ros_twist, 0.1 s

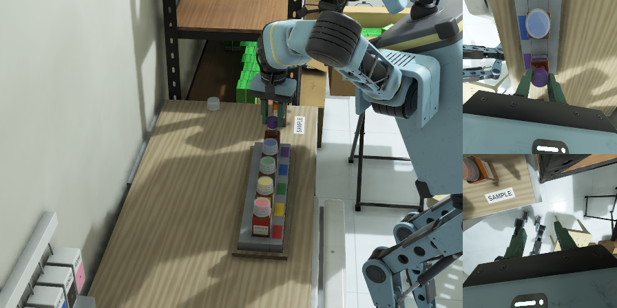R 398 -4 180, -1 0 -100, 50 -86 0, 56. L 358 353 145, -1 1 -100, 97 25 -1, 31. Base. Camera -514 1706 1102, 50 -67 -55, -80 -59 -1

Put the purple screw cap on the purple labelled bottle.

right_twist: {linear: {x: 0.000, y: 0.000, z: 0.000}, angular: {x: 0.00, y: 0.00, z: 0.00}}
right_gripper: {position: 0.056}
left_twist: {linear: {x: 0.000, y: -0.001, z: -0.016}, angular: {x: 0.00, y: 0.00, z: 0.00}}
left_gripper: {position: 0.025}
cmd_vel: {linear: {x: 0.000, y: 0.000}, angular: {z: 0.00}}
